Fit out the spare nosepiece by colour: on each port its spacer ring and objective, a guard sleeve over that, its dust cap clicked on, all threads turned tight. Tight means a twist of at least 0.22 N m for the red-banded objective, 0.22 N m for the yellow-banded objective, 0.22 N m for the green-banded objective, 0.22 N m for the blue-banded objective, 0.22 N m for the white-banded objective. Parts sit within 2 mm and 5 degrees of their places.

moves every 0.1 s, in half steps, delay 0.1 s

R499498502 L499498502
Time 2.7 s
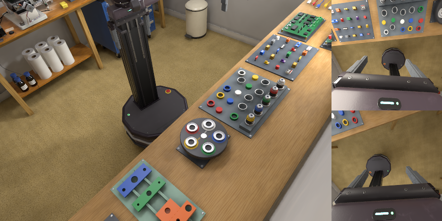C549 R459612427500600500419500441110e385529436 L554608464500600500419500441110e553528539

R499494502 L499494502
R499484502e504484499 L499484504e499486496
R499468504e505468497 L497468503e501470496
R499456504e504458499 L497456503e500460494
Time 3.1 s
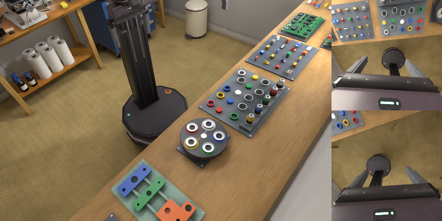C549 R460609426500600500419500441110e385528437 L554605464500600500419500441110e553526539

R497448503e504456501 L499448504e495456495
R498452501e504458501 L499452502e497458495
R499460502e507460498 L499460502e500462494
R499460502e507460498 L499462502e500462494
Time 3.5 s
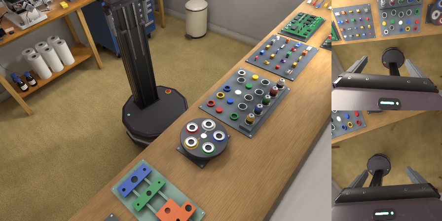C549 R459599427500600500419500441110e385518437 L554594464500600500419500441110e552517540

R499458502e504458499 L499460502e500462494
R499460502e504458499 L499458502e500462494
R499462504e505460497 L499460504e500462494
R499462504e505462495 L497462503e500462494
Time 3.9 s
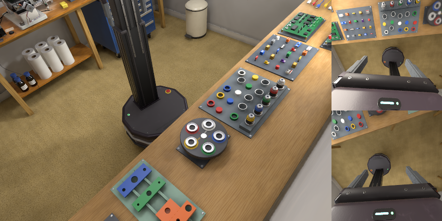C549 R460590426500600500419500441110e385509437 L554585464500600500419500441110e552508539

R499468504e506464493 L499470504e502464494
R498482501e506476493 L499484502e504478493
hold
R499500502
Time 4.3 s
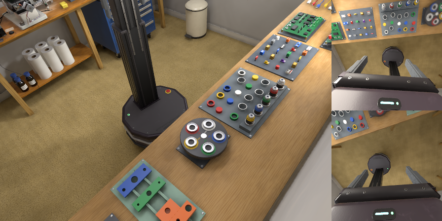C549 R459585427500600500419500441110e385502436 L554580464500600500419500441110e553500539

hold
hold
hold
L499500504
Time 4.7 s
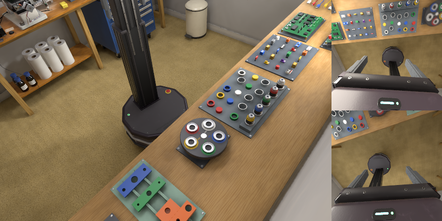C549 R459585426500600500419500441110e385502436 L554580464500600500419500441110e553500539

L501510502
L507526504499502502500e520524495
L513544506497502503500e534542499
L521560508496500505500e541554503
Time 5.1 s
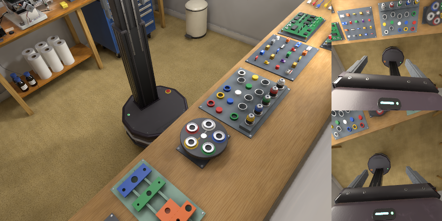C549 R459585427500600500419500441110e385502436 L555585464499600500418499442110e555503539

L525574513496500505500e545564504
L528584520496498505500e547574511
L531590529497496503500e545582518
L535594539498494501500e540586528
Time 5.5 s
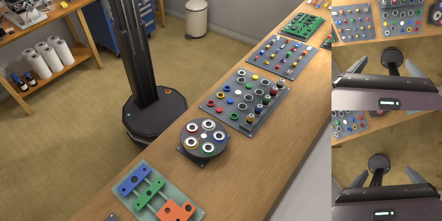C549 R460585426500600500419500441110e385502436 L561602467495600498419494441110e565517542

L537592545499492498500e532582534
L538588552501492496500e524576534
L534578557501490496500e517566538
L530566556504490495500e511554536
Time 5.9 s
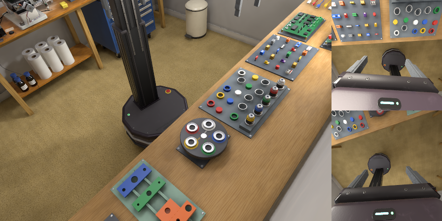C549 R460585427500600500419500441110e385502436 L570623477496600498423495437110e573535550

L526552551504492495500e505544526
L519536538503496497500e503532519
L510520525501498496500
L501508511501498498500
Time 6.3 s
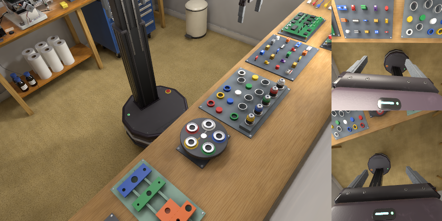C549 R460585427500600500419500441110e385502436 L575634487499600500426499433110e574545558

hold
hold
hold
hold
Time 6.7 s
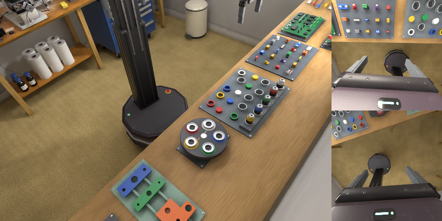C549 R460585427500600500419500441110e385502436 L575635488500600500427500432110e574546559

hold
L497496503
L495496503
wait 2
L498498501
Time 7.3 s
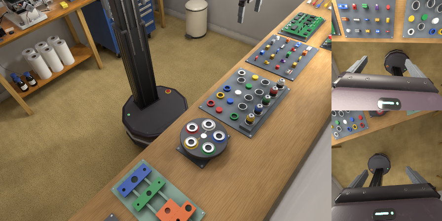C549 R460585427500600500419500441110e385502436 L575634488500600500427500432110e574545559

B503497500
B509491499
B516484499
B522476498
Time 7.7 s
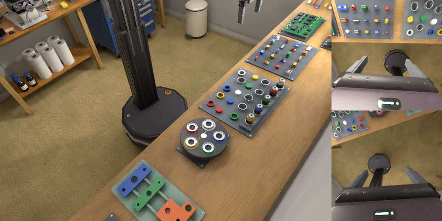C549 R459584425500600500419500441110e385502434 L575634485500600499427499432110e574545556

B528469497
B534464497
B538460497
B541457497
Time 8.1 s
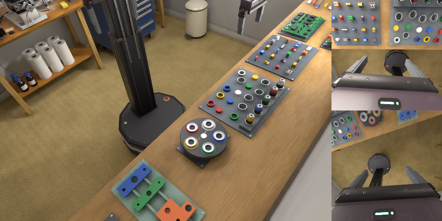C549 R454585403500600500418500442110e381502417 L570634464500600500426500433110e571545537

B544454497
B545453496
B545453496
B544454496
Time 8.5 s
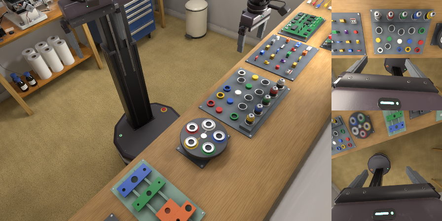C549 R448585375500600500418500443110e375502390 L564634434500600500425500434110e565545509

B542456497
B538459497
B534463497
B529469497
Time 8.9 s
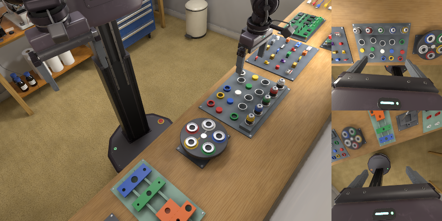C549 R440585348500600500417500444110e367502364 L558634406500600500425500434110e560545481

B524475498
B518482499
B511488499
hold
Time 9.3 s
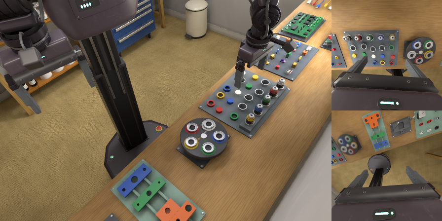C549 R437585334500600500417500444110e363502348 L554634392500600500424500435110e557545465

hold
hold
hold
hold
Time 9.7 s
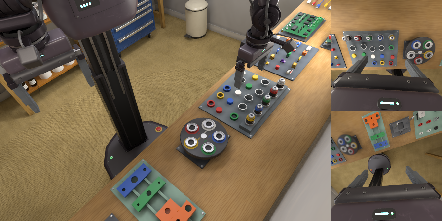C549 R437584336500600500417500444110e363502347 L554634392500600500424500435110e556545463

hold
hold
hold
hold
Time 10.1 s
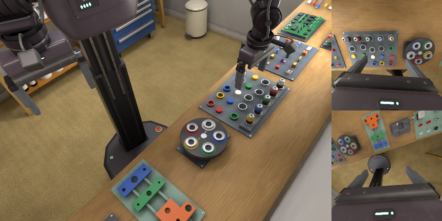C549 R437585334500600500417500445110e363502347 L554634391500600500424500435110e556545462

hold
hold
hold
hold
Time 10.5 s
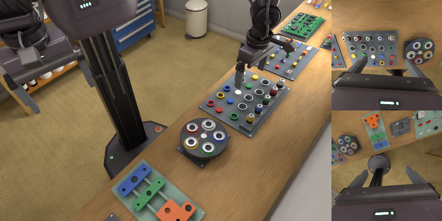C549 R437585335500600500417500444110e363502347 L554634392500600500424500435110e556545463

hold
hold
L497488503
L495480505500500500460e499484498
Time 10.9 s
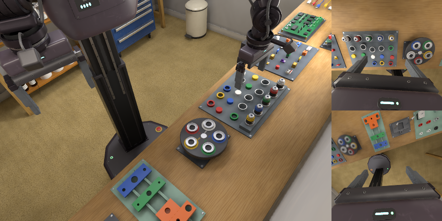C549 R437585335500600500417500444110e363502347 L554634392500600500424500435110e556545463

L483482510500502500460e498480499
L471490517500502500460
L453504529500504500500
L436518538500504500460
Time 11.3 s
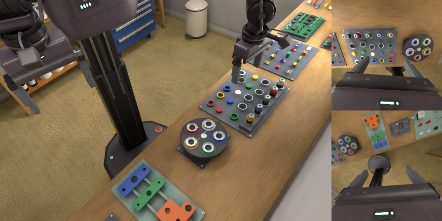C549 R437585335500600500417500444110e363502347 L550631394500600500423500436091e556543465

L430540543500504500460
L433560542500504500473
L438576537500504500500
L448582529500504500500e504524485
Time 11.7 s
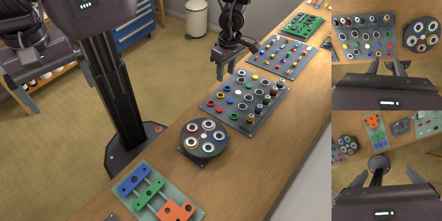C549 R437585335500600500417500444110e363502347 L535642403500600500421500438043e556547469

L461586522500504500500e504522478
L472586517500504500500
L482582512500504500500
L490574506498504499500
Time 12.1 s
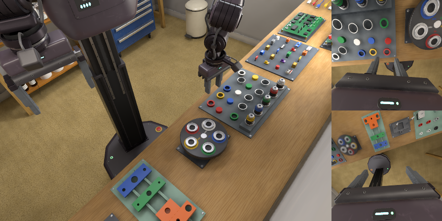C549 R437585334500600500417500444110e363502347 L527662408500600501419500441043e556553465

L497560503
L499542502500502500500
L498522499
L498510501
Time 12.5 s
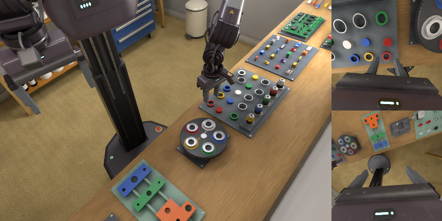C549 R437585335500600500417500444110e363502347 L527674408500600500418500442043e556559461

hold
hold
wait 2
L500498500
hold
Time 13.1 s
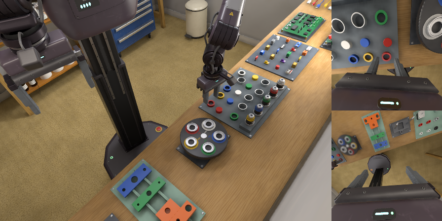C549 R437585335500600500417500444110e363502347 L527675408500600500418500443043e556560460

hold
hold
L500518500
L500534500e498512479
L498532501e498510479
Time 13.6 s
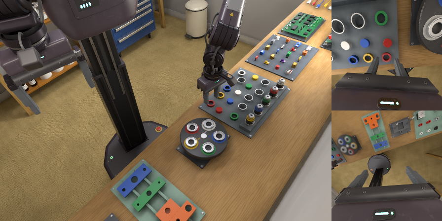C549 R437585335500600500417500444110e363502347 L527676408500600500418500442043e555561459

L498520501
hold
L499500504
L499498502500500500460
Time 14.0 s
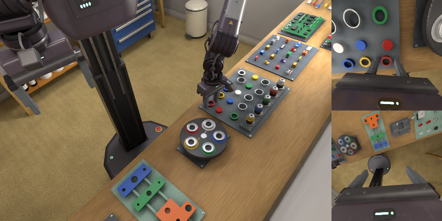C549 R437585334500600500417500444110e363502347 L527682408500600500418500442043e555562457

L499500502500500500460
L498500501498500499460
hold
L499498502500500500500
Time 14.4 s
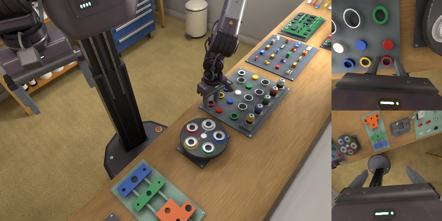C549 R437585335500600500417500444110e363502347 L527682408500600500418500443043e555563457

L500498500500500500469
hold
hold
hold
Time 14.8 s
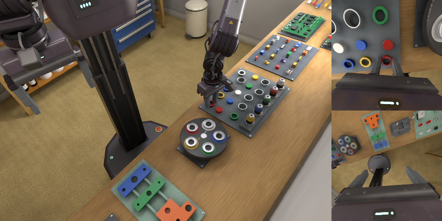C549 R437585335500600500417500444110e363502347 L527682408500600500418500443030e555562457

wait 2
L496490499
L493478494
L487454480
L476432466
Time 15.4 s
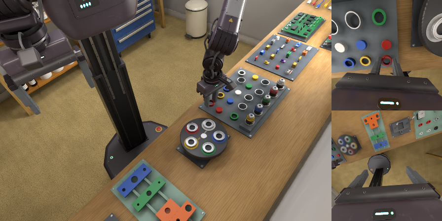C549 R437585335500600500417500444110e363502347 L526678407500600500418500443030e555562457

L469424454
L465426447e496474447
L463430440e493470436
L461434438502502501500
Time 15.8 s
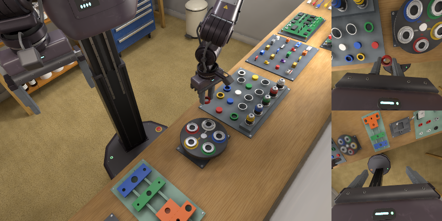C549 R437585335500600500417500444110e363502347 L520662395500600499418500443030e555557451

L460446435
L458462435
L462480442
L468496450
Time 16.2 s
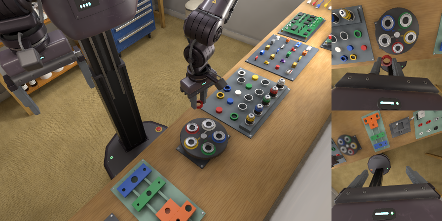C549 R437585334500600500417500444110e363502347 L511651381500600501418500443030e552553436

L475514462498502499500
L482530474
L490546485e485518473
L495554495
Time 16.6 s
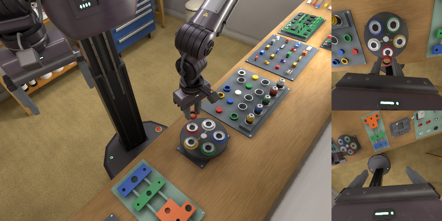C549 R436585334500600500417500444110e363502347 L506656372500600500417500444030e547555426

L498548499
L499538502
L499524502
L499512502
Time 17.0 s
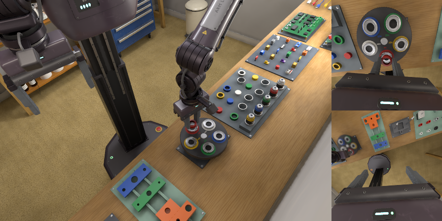C549 R436585334500600500417500444110e363502347 L506666372500600500417500444030e545560423

hold
hold
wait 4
L501498504
hold
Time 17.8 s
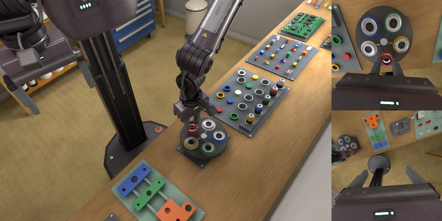C549 R436585334500600500417500444110e363502347 L506667372500600500417500444030e545561423

hold
hold
L499502502
hold
L499502504
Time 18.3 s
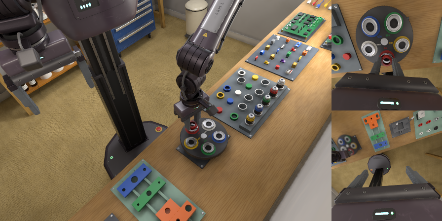C549 R436585334500600500417500444110e363502347 L506668372500600500417500444030e545561423

hold
hold
hold
L499502502
L498504501
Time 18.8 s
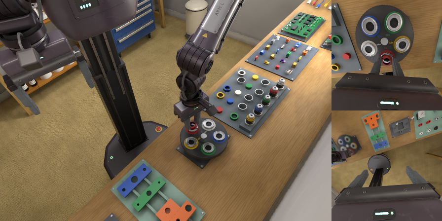C549 R436585334500600500417500444110e363502347 L506668372500600500417500444030e545562423

L498506501
L499506502
L499506502
L499506502
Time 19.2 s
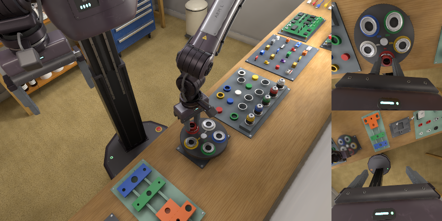C549 R436585334500600500417500444110e363502347 L505670372500600500417500444030e544562423

hold
hold
L499498502
hold
hold
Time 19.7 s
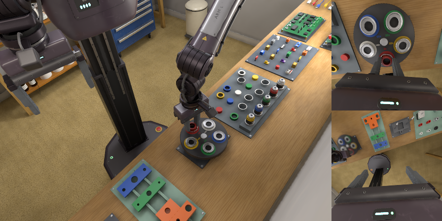C549 R436585334500600500417500444110e363502347 L505670372500600500417500444030e544563423

hold
L499498502500500500512
hold
hold
hold
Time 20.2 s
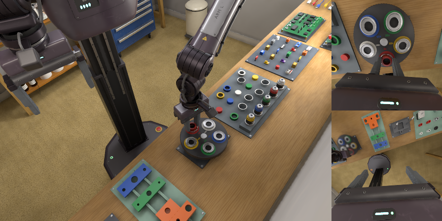C549 R436585335500600500417500444110e363502347 L505670372500600500417500444030e544563423

hold
hold
L499496504
L499486504
L504474507
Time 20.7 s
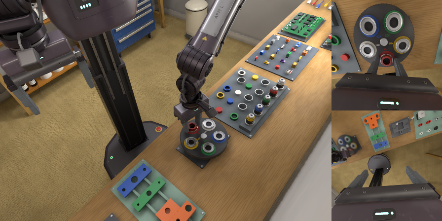C549 R436585334500600500417500444110e363502347 L505670372500600500417500444042e544563423

L512468518500504500500
L522470535500508500500
L535484555500508500500
L549496571500508500500e531486569
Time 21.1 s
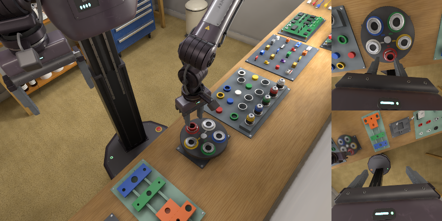C549 R436585334500600500417500444110e363502347 L508664376500600500416500446042e548559428

L558498582500508500500e531484583
L559498587500510500500e527486592
L559500587500510500500e521484597
L558500584500508500500
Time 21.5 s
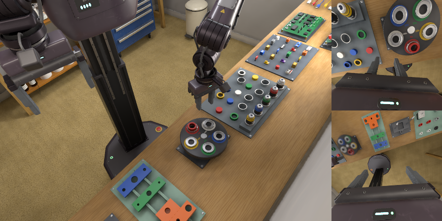C549 R437585335500600500417500444110e363502347 L520663393500600500412500452042e555556447

L553500579500508500500
L549500571500510500500
L540498559500510500500
L529500545500508500500
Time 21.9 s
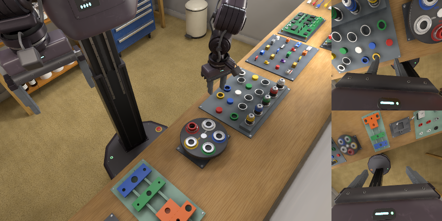C549 R437585335500600500417500444110e363502347 L533663410500600499409500459042e556554469

L520502532502508499500
L513508520502508499500
L506526510500508500500
L501540504500506500500
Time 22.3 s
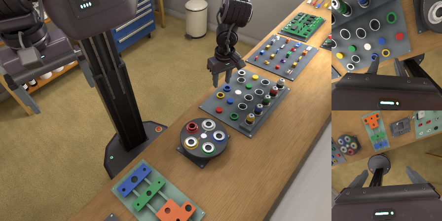C549 R437585335500600500417500444110e363502347 L538664418500600500406500465042e555553477

L499544502500504500500
L498538501
L498522501
L498508501
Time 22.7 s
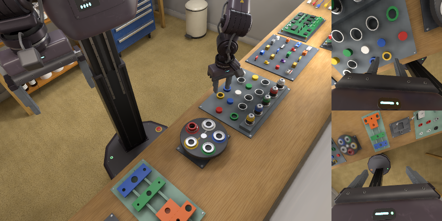C549 R437585335500600500417500444110e363502347 L539674418499600500405500468042e555556474

L498502501
hold
hold
hold
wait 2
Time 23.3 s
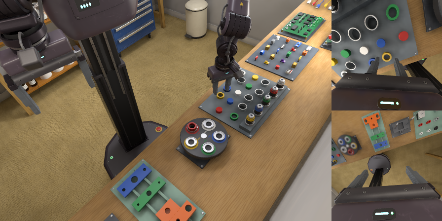C549 R437585335500600500417500444110e363502347 L538675418500600500405500468042e555557473

L496498499
hold
hold
hold
L498518501
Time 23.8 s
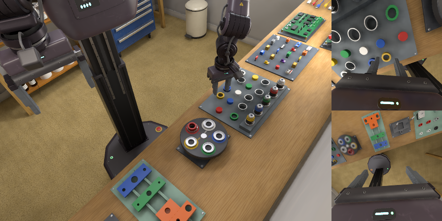C549 R437585335500600500417500444110e363502347 L538675418500600500405500468042e555557473

L497534503
L498530501
L500520500
hold
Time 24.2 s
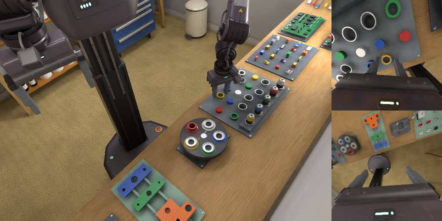C549 R437585335500600500417500444110e363502347 L538680418499600500405500468042e555559470

L498500501
hold
L498498501499502498460
L498498499501502498460
